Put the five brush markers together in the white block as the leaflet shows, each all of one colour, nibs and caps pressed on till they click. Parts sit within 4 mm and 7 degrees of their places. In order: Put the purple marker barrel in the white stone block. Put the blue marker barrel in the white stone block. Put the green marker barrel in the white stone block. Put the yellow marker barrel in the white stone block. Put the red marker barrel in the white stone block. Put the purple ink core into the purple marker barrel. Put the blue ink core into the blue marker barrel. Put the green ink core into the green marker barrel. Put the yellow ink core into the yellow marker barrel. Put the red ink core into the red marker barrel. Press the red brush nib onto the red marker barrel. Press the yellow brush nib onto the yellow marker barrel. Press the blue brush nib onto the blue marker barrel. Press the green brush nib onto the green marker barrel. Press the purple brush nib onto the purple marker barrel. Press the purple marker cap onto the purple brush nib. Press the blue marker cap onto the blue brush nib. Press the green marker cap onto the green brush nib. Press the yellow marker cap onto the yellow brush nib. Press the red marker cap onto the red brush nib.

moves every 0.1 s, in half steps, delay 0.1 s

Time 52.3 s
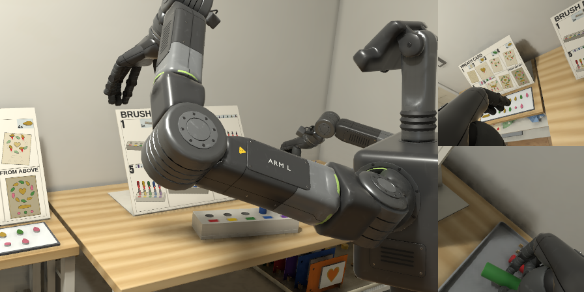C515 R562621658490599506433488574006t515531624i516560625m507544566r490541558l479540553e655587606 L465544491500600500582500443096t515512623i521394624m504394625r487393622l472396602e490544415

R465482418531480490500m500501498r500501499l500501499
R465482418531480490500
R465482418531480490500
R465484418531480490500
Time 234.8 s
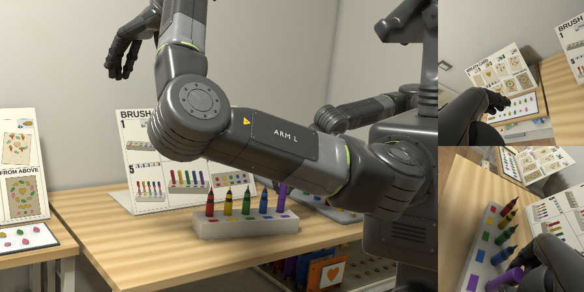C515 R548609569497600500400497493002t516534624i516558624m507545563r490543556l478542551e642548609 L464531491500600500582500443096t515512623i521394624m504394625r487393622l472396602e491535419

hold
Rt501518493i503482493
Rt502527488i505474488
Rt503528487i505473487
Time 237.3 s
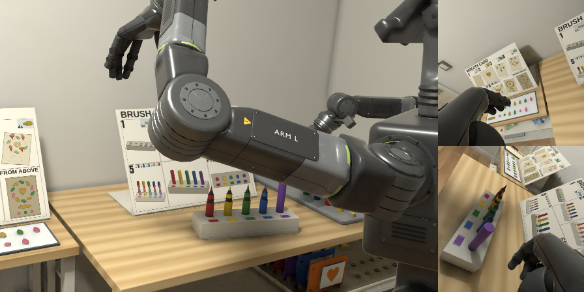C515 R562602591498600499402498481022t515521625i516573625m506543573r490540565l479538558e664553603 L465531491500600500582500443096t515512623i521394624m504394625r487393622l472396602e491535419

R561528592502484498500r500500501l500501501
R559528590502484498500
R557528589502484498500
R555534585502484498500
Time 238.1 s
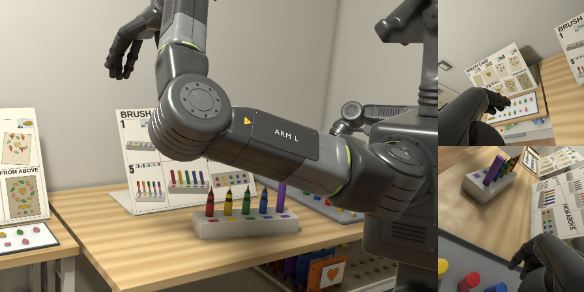C515 R585616626499600500408499460021t515522624i516573625m506543574r490540566l478539559e671557600 L465531491500600500582500443096t515512623i521394624m504394625r487393622l472396602e491535419

R502504500
hold
hold
hold
hold
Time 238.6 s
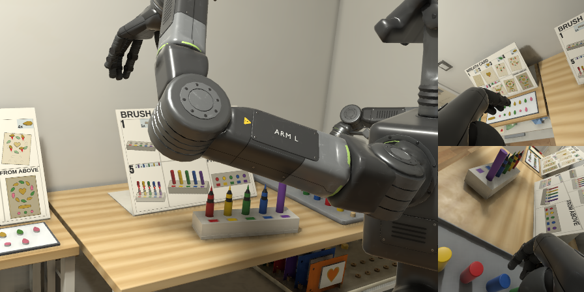C515 R586618627500600499409500459021t515522624i516573625m506543574r490540566l478539559e671557600 L465531491500600500582500443096t515512623i521394624m504394625r487393622l472396602e491535419

R498496498
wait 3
R498508498
R498520498
R498528498
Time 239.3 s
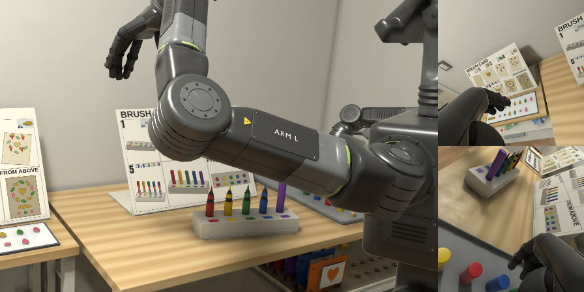C515 R585619627500600500409500459021t515522624i516573625m506543574r490540566l478539559e670557600 L465531491500600500582500443096t515512623i521394624m504394625r487393622l472396602e491535419

R498526498t500502500
R500520498t500504500i500497500
R500512498t500504500
Rt500504500i500497500
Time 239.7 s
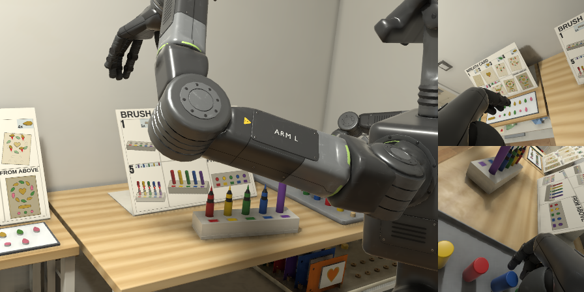C515 R585624627500600499409500459019t515523624i516572625m506543574r490540566l478539559e669558601 L465531491500600500582500443096t515512623i521394624m504394625r487393622l472396602e491535419

Rt499504500i499497500
Ri499497500
Rt500503500i500496500
Rt500504500i500496500
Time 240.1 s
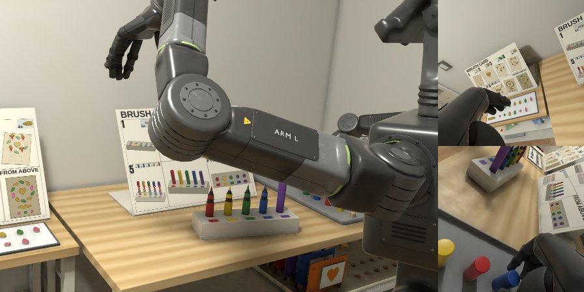C515 R585625627500600499409500459013t515528624i515569625m506543574r490540566l478539559e669558601 L465531491500600500582500443096t515512623i521394624m504394625r487393622l472396602e491535419

Ri500496500
Rt500503500i500496500
Rt500499500i500498500
Rt501507498i501493498r500500499
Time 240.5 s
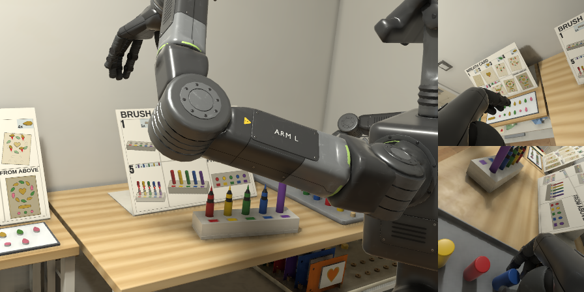C515 R585625627500600499409500459008t515531624i515565625m506543574r490540566l478539559e669558601 L465531491500600500582500443096t515512623i521394624m504394625r487393622l472396602e491535419

Rt501514496i502487496m500500497r500500497l500500497
Rt502520493i503482493l501500497
Ri503483494m500500497r500500497
Ri503482494m500500497r500500497l501501498
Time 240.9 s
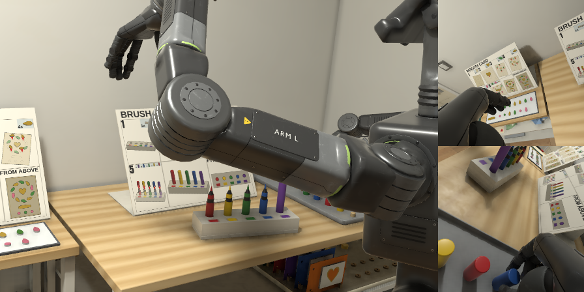C515 R585625627500600499409500459005t515533624i516563625m506543571r490540564l478539557e669558601 L465531491500600500582500443096t515512623i521394624m504394625r487393622l472396602e491535419

Rm500500497l501501498
Rm500500497r500500497l500500498
R500496498m500500497r500500497l500500498
R500490498
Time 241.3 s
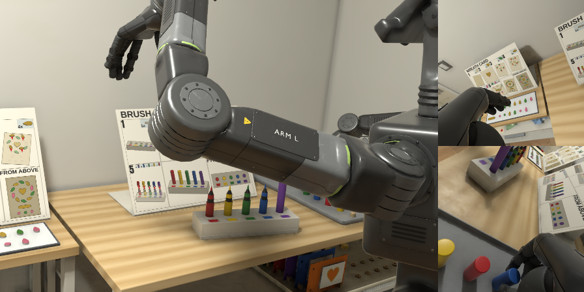C515 R585625627500600499409500459005t515534624i516563625m506544568r490540561l479540554e669558601 L465531491500600500582500443096t515512623i521394624m504394625r487393622l472396602e491535419

R500480496m500500497r500501497l500501498
R495464490502502500500
R485450479502506500500
R468444458500514500500m500501498r500501499l500501499
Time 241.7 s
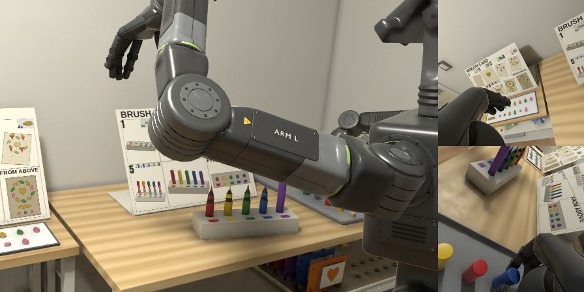C515 R585621626500600500408500460005t515534624i516563625m506544565r490541557l478541552e670558600 L465531491500600500582500443096t515512623i521394624m504394625r487393622l472396602e491535419

R454446437500522502500
R444452425500524502500
R439458416500526502500r500501499
R437460416498526502500
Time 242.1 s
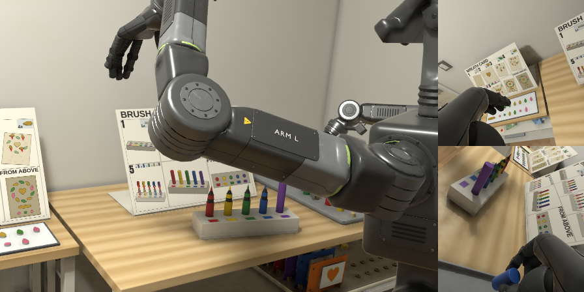C515 R576611615499600500404500472005t515534624i516563625m506545563r490541557l478542551e671557600 L465531491500600500582500443096t515512623i521394624m504394625r487393622l472396602e491535419

R435462414498526502500
R435462414500526502500e455482523
R437462414500528502500e442472525
R437460414498528502500e430470524
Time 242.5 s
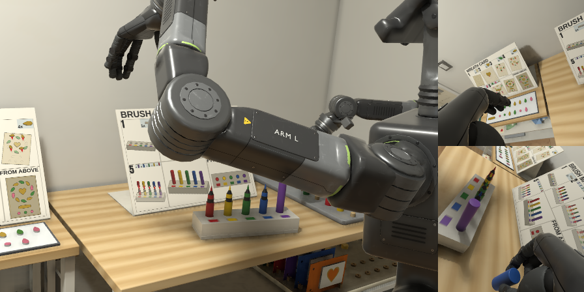C515 R562603598499600500400499491005t515534624i516563625m506545563r490542556l478542551e664555603 L465531491500600500582500443096t515512623i521394624m504394625r487393622l472396602e491534419

R437462414498526502500
R437464416500526502500
R437466416500528504500
R441474418498526502500
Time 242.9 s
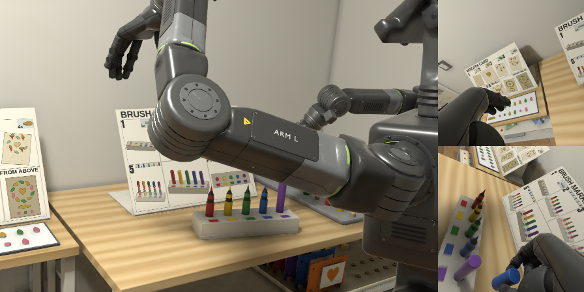C515 R549596580498600501400498510005t515534624i516563625m506545563r490542556l478542551e647548608 L464531491500600500582500443096t515512623i521394624m504394625r487393622l472396602e491535419

R446482425498524502500e388464497
R465498450500516502500e420476493
R482506471500510502500
R495508488
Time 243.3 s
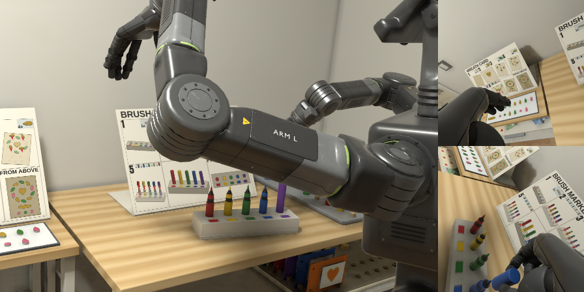C515 R537592565496600501403496526005t515534624i516563625m506545563r490542556l478542551e626541608 L464531491500600500582500443096t515512623i521394624m504394625r487393622l472396602e491534419

hold
hold
hold
hold
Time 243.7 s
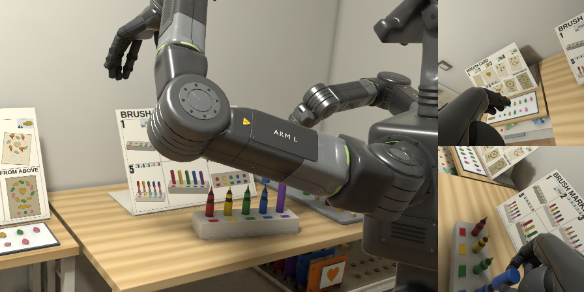C515 R536594564496600501404496527005t515534624i516563625m506545563r490542556l478542551e623542608 L464531491500600500582500443096t515512623i521394624m504394625r487393622l472396602e491535419

hold
R504498500
R504498502
R504498502t503517494r499501500
hold
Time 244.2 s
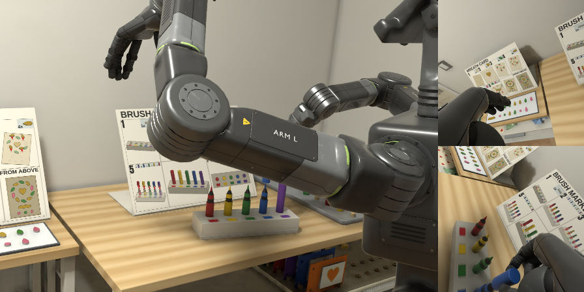C515 R537594564496600500404496527005t515534624i516563625m506545563r490542556l478542551e623542608 L464531491500600500582500443096t515512623i521394624m504394625r487393622l472396602e491535419

hold
hold
R502502500
R502506500
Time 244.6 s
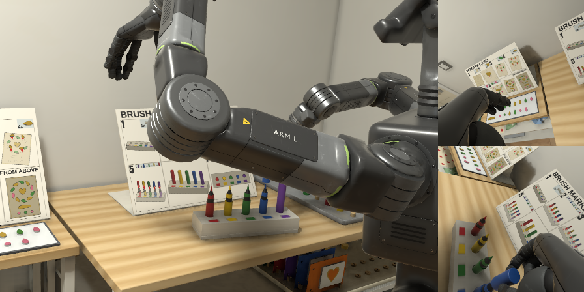C515 R537594564496600500404496527005t517533624i516563625m506545563r489543556l478542551e624542608 L464531491500600500582500443096t515512623i521394624m504394625r487393622l472396602e491535419

R502508500
R502508500
R502510500
R502510500
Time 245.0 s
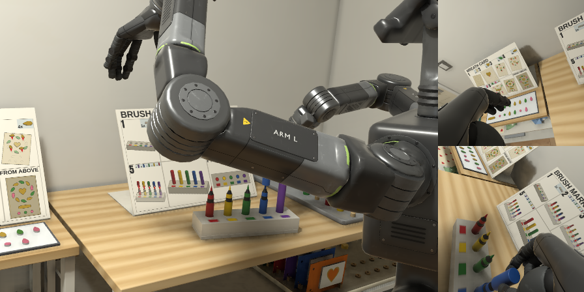C515 R537596565496600501404496527005t517533624i516563625m506545563r489543556l478542551e624543608 L464531491500600500582500443096t515512623i521394624m504394625r487393622l472396602e491535419

R502508498
R502508498
R502508498
R502508500
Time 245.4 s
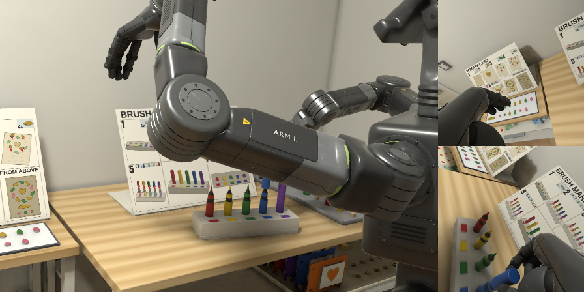C515 R537598565496600500404496527005t517533624i516563625m506545563r489543556l478542551e623544609 L464531491500600500582500443096t515512623i521394624m504394625r487393622l472396602e491535419

R502508500
R502510500
R502510500t500517494i502481493
R502510498
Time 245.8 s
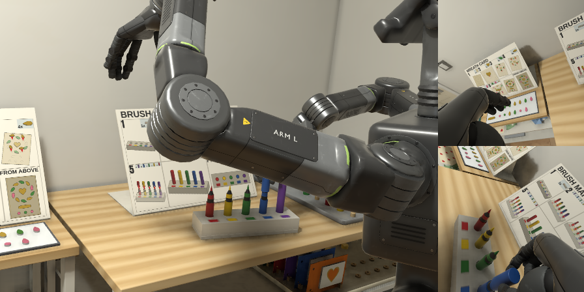C515 R537600565496600500404496527005t517533624i516563625m506545563r489543556l478542551e623545609 L464531491500600500582500443096t515512623i521394624m504394625r487393622l472396602e491535419

R502508498
R502508498
R502508500
R502510500
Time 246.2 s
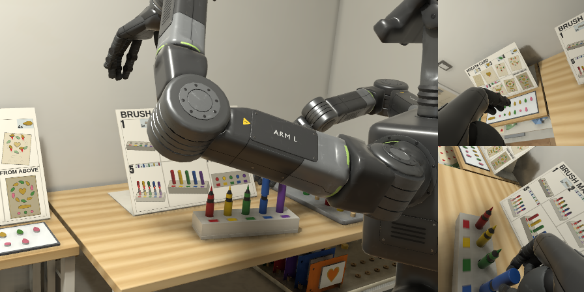C515 R537603565496600501404496527005t516533624i515563625m506544563r489543556l478542551e623546609 L464531491500600500582500443096t515512623i521394624m504394625r487393622l472396602e491535419

R502508500
R502508500
R504510498
R502510498
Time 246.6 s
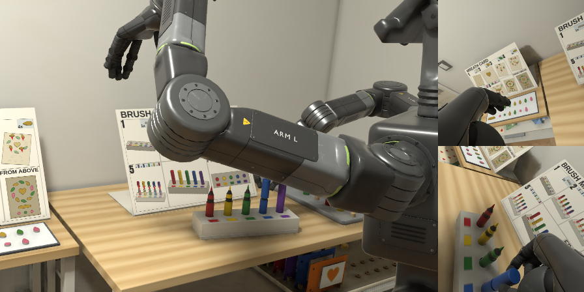C515 R537605565496600501404496527005t516533624i515563625m506544563r489543556l478542551e623548609 L464531491500600500582500443096t515512623i521394624m504394625r487393622l472396602e491535419

R502508500
R502508500
R502512500
R502514498
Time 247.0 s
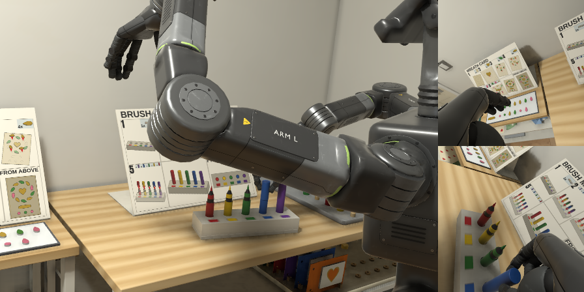C515 R537606565496600501404496527005t516534624i515563625m506544563r489543556l478542551e623549609 L464531491500600500582500443096t515512623i521394624m504394625r487393622l472396602e491535419

R504518498e496500500
R504520500
R502516500
R504514500
